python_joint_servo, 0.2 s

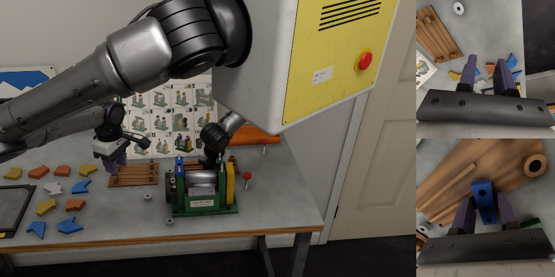R joints 42 17 -106 85 28 -70 -31, 344 -54 24, 19 -12 -97, -83 -56 -9, 38. L joints 47 57 -86 114 54 -71 91, 372 273 189, 0 0 -100, -48 88 0, 30. Torso joints 703. Base. Camera -422 521 830, 66 -48 -57, -59 -81 -1
right.servo_j([0.726, 0.288, -1.844, 1.475, 0.497, -1.229, -0.545])
right.gripper.move(0.038)
left.servo_j([0.821, 0.991, -1.506, 1.995, 0.943, -1.240, 1.596])
left.gripper.move(0.030)
torso.move(0.703)
base.move(0.000, 0.000, 0.000)

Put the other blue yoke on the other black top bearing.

right.gripper.move(0.000)
